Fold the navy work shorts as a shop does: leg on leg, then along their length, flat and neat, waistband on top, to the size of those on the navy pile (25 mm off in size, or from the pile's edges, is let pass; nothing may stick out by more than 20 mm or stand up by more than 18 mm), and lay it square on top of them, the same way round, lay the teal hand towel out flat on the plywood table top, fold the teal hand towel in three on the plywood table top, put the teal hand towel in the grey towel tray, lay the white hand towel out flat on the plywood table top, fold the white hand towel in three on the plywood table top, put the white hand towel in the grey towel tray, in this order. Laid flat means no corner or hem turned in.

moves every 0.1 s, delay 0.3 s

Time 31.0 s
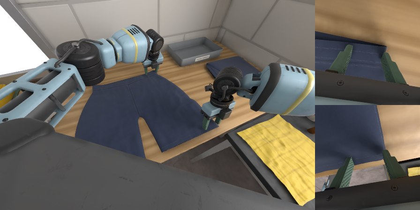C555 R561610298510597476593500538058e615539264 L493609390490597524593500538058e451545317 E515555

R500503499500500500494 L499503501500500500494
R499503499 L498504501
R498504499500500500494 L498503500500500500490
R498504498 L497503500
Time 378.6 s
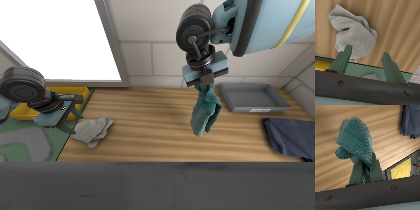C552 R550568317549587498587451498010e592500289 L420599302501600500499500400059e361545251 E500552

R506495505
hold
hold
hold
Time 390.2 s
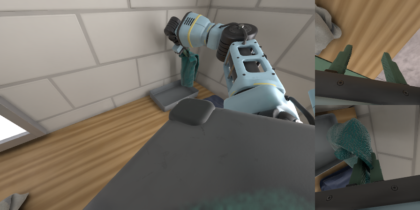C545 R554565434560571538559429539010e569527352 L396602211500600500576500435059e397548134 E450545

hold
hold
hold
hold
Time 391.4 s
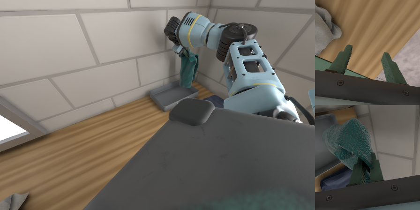C545 R554565434560571538560429538010e569527352 L396602211500600500576500435059e396548134 E450545

R497504498501501499500
R495510496
R495515496501501500500
R497517497
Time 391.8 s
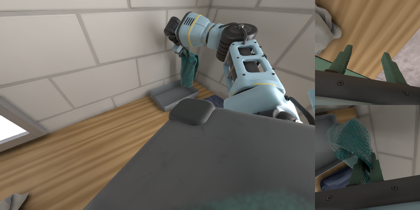C545 R554565434560571538560429538010e569527352 L396602211500600500576500435059e396548134 E450545

R502517500501501499500
R506516503501501498500
R511514506502501497500
R515510509503500497500
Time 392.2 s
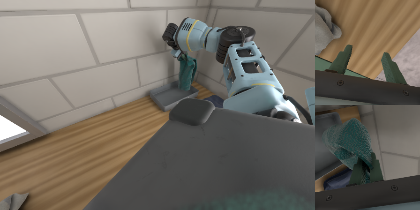C545 R552571432560570538560429537010e569529352 L396602211500600500576500435059e396548134 E450545

R517507510503500497500e503508501
R517504510503500497500e503508501
R514503508502500497500e501507502
R510501506502500497500
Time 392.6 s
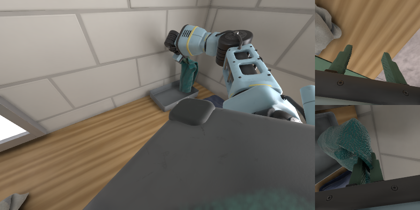C545 R557577435563567539557426535010e570532352 L396602211501600500576500435059e397548134 E450545

R505500503
hold
R500499500
hold
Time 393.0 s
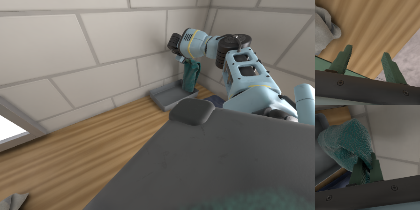C545 R563578438565564541554423534010e571534353 L396602211501600500576500435059e396548134 E450545

hold
hold
hold
hold
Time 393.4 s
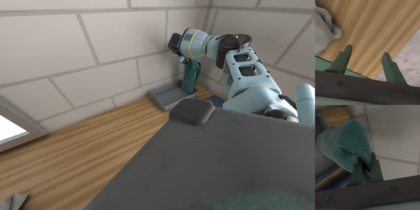C545 R563578438565564541554423534010e571535353 L395602211500600500576500435059e396548134 E450545

hold
R498504499500500500500
R496509498499500501500
R493514496498500502500
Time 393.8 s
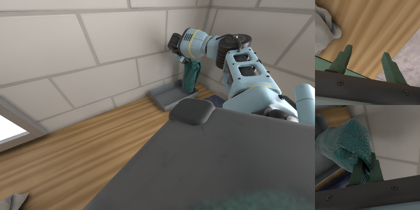C545 R563578438565564541554423534010e571534353 L395602211500600500576500435059e396548134 E450545

R491517495498500503500
R489518494498500503500
R489517493498500503500
R488516493498500503500
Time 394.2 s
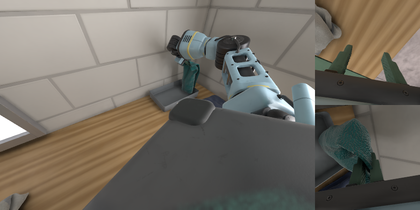C545 R560583437563567539556425536010e570535353 L395602211500600500576500435059e396548134 E450545

R488516492498500503500
R487516492498500504500
R487515492498501504500
R489511494
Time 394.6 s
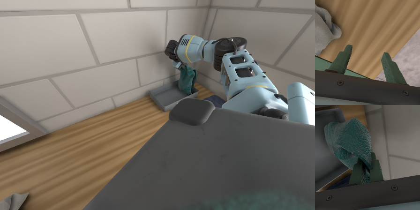C545 R556590434560571537559429538009e569537353 L395602211500600500576500435059e396548134 E450545

R492507496499500502500
R495504497
hold
R500500500
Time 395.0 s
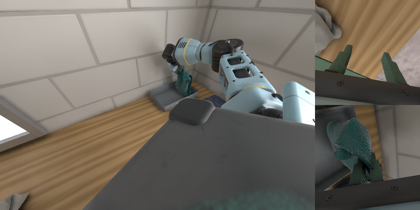C545 R551595431558574535562432539009e568538354 L395602211500600500576500435059e396548134 E450545

hold
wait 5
R496504498499500502500
R492509495498500503500
R488514493497500505500
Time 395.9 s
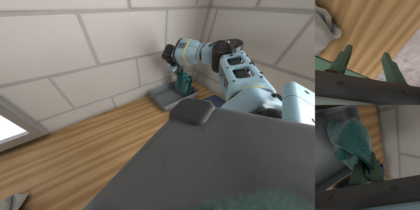C545 R550596431557574535563433539009e568539354 L395602211500600500576500435059e396548134 E450545

R485517492496500507500
R483519491496500507500
R483519490496500507500
R484519490495500507500
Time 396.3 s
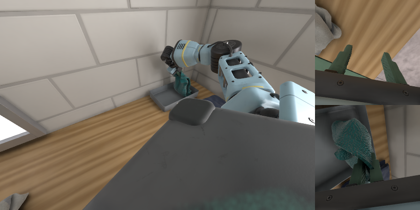C545 R546601429553578533566438541009e567539354 L395602211501600500576500435059e396548134 E450545

R484519491495500507500
R484519492496500507500
R484519491496500507500
R483520491495499509500
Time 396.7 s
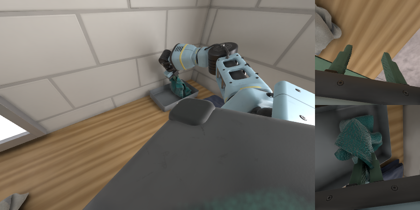C545 R539609425545585527572447545009e566541355 L395602211500600500576500435059e396548134 E450545

R483520491494500511500
R483520491493500512500
R483520491492500512500
R483520492492500512500
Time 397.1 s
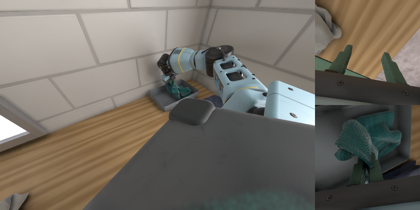C545 R532618421535591522577459549009e564544355 L395602211500600500576500435059e397548134 E450545

R483520491492500513500e497506500
R483520491493500513500
R483519491493500513500
R483520490493500512500
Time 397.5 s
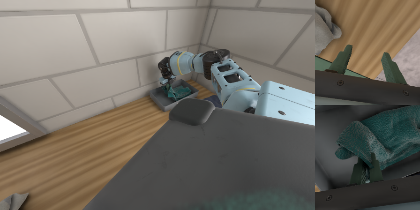C545 R526625417521597512582476552009e563547355 L395602211500600500576500435059e396548134 E450545

R483518491493500511500
R487514493495500509500
R491509495497500506500
R496505497
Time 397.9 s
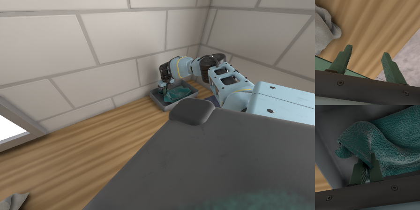C545 R518634413503600502585496553009e561551355 L395602211501600500576500435059e396548134 E450545

hold
R500500500499500501500
hold
hold
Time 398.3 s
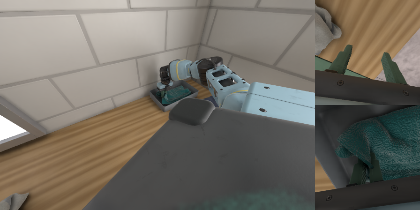C545 R514639411495600497585506553009e560554355 L395602211500600500576500435059e396548134 E450545

hold
hold
R498502499501499499500
R497504498502499497500
R497506498503500495500
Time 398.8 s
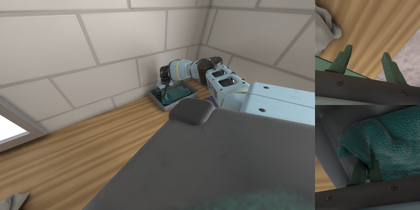C545 R514639411494600496585507553009e560555355 L395602211500600500576500435059e396548134 E450545

R497507498504500494500
R497507498503500495500
R498505498502500496500
R499503499
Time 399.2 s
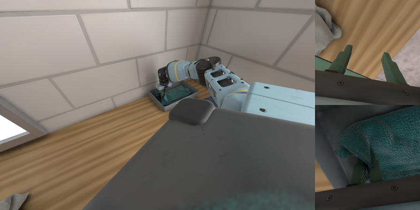C545 R513641410500600500584500554009e558555355 L395602211500600500576500435059e396548134 E450545

hold
hold
R499501499
R498501499500500500515
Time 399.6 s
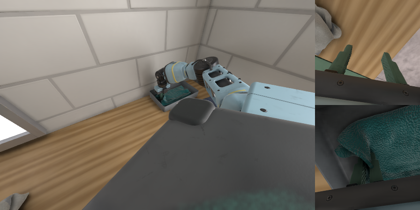C545 R512642410504600502584495554009e556555356 L395602211500600500576500435059e396548134 E450545

R496501498
R495501497501500500530
R495501497
R496500497500500500507
R496500497
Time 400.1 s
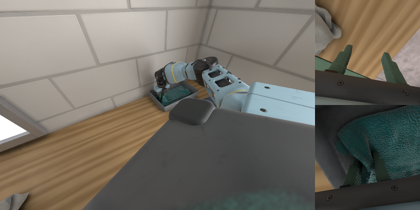C545 R511643409504600503584495554031e556555356 L395602211501600500576500435059e396548134 E450545

R497500498
hold
hold
hold
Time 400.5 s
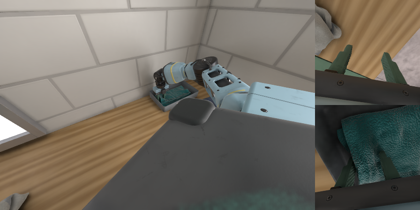C545 R509643408505600503584494554045e555555356 L395602211500600500576500435059e396548134 E450545

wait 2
R499493500500502500500
R499486500500503500500
R499479500500504500500
R500477500500506500500
R500478500501510501500
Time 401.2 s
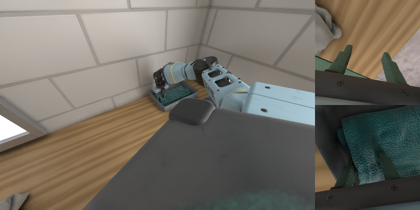C545 R509642408505600503585494553045e556554356 L395602211501600500576500435059e396548134 E450545

R501482501502515501500
R502484501502517502500e508490500
R503485501501516502500
R504486502501516502500
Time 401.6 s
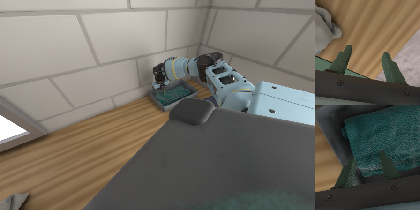C545 R509633408504600503590495544045e559550356 L395602211500600500576500435059e396548134 E450545

R505488502501516501500
R506491502502517501500
R506494502502516502500
R505496502501513501500
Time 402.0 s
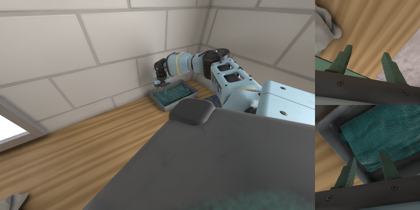C545 R510626408503600505597496524045e563547355 L395602211501600500576500435059e396548134 E450545

R504498502501509501500
hold
R501500500500501500500
hold
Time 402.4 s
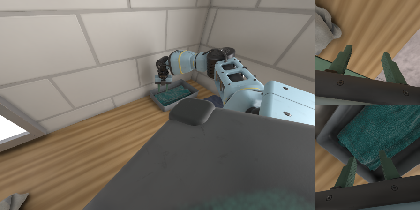C545 R512623409502600507600498498045e566546355 L395602211500600500576500435059e396548134 E450545

hold
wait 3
R495491494498503502500
R489481488496506504500
R483471481494509506500
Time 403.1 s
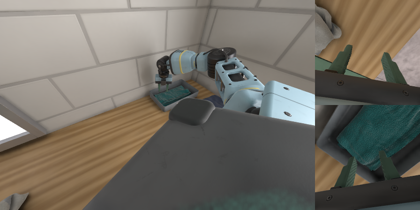C545 R513622409502600507600499494045e566546355 L395602211500600500576500435059e396548134 E450545

R480466477492511508500
R478467475491513509500
R477471475491513509500
R476473475491513509500e504492499
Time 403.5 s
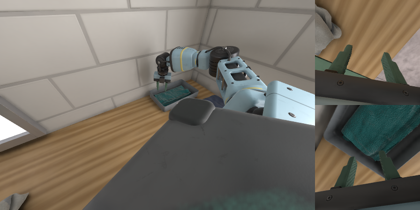C545 R509615405497600502599503486045e568544354 L395602211500600500576500435059e396548134 E450545

R477475475491513509500
R477475475491513509500
R477475475490513509500
R477475475490513509500
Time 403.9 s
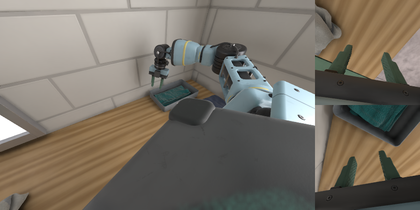C545 R499602394483598491593513466045e571540353 L395602211501600500576500435059e396548134 E450545

R477476475491513509500
R477477476491513509500
R476477476491513509500
R476477476491513509500
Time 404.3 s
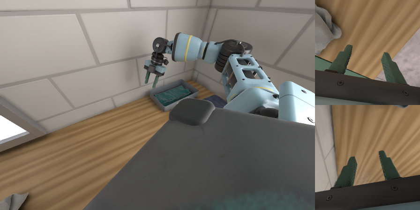C545 R489591383468593483582519446045e574539352 L396602211500600500576500435059e397548134 E450545

R477479476491513509500e505495498
R476480476491513509500
R476480477491513509500
R477483477491513509500
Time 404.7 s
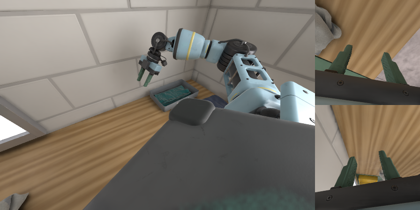C545 R480582374454586480570521431045e576539352 L396602211500600500576500435059e397548134 E450545

R477483477491513509500
R477484476491513509500
R477486477491513509500
R476488477491513509500
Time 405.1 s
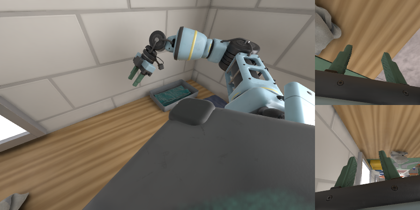C545 R469573363438575479549518415045e577538351 L395602211501600500576500435059e396548134 E450545

R476490477492513509500
R477492478492513509500
R478494479491513509500e493493502
R482496482492510508500
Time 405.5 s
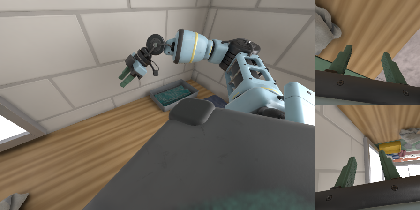C545 R459567352425564484530511405045e577538351 L395602211500600500576500435059e396548134 E450545

R488497487495507505500
R494498494497504503500
R498500498
hold
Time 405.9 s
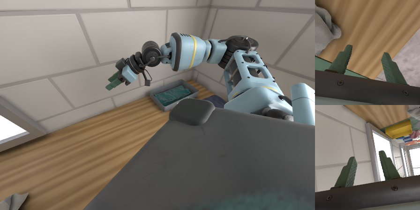C545 R450564343415552491512502401045e574535352 L396602211501600500576500435059e397548134 E450545

hold
hold
hold
B497503497
B493508493
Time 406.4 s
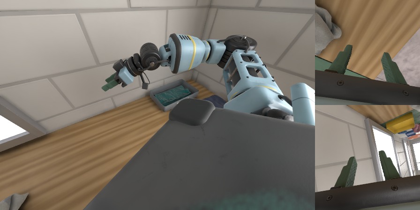C545 R448563341413549492509500400045e573535352 L396602211500600500576500435059e397548134 E450545

B487514488
B482520484
B478524479
B474528475
B471532472
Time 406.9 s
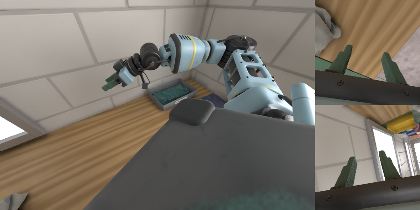C545 R448564341414550492509500400045e573535351 L396602211501600500576500435059e397548133 E450545

B469535470
B467537469
B466538468
B467537468
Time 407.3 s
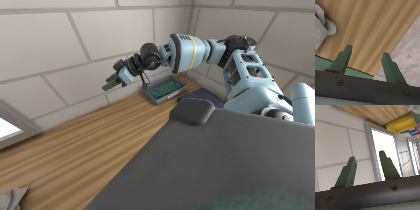C545 R448564341413550492509500400045e573535351 L396602211501600500576500435059e396548133 E450545

B469536469
B470534471
B472531474
B476526477
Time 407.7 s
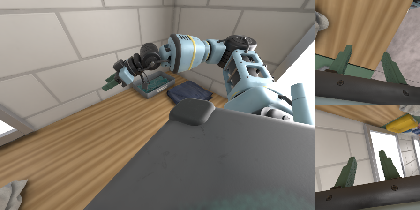C545 R448563341413550492509500400045e575535349 L396602211500600500576500435059e396548133 E450545

B480522481
B484517485
B489512490
B495506495
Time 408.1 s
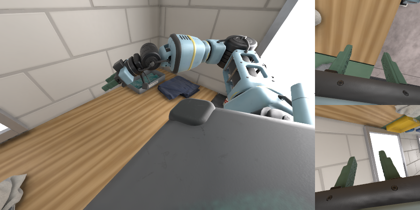C544 R448563342413550493509500400045e573535353 L396602211500600500576500435059e396548135 E450545

hold
hold
hold
hold
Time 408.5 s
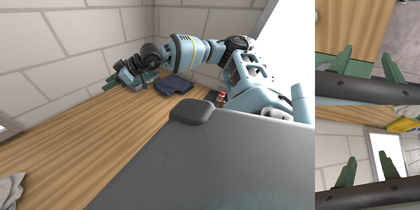C544 R448563342413550493509500400045e573535353 L396602211500600501576500435059e396548135 E450545

hold
hold
hold
E503500
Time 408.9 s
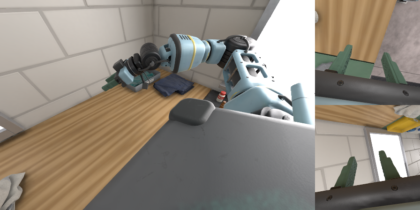C545 R448563341414550492509500400045e573535352 L396602211501600500576500435059e397548134 E450545

E519497
E547492
E581486
E612480
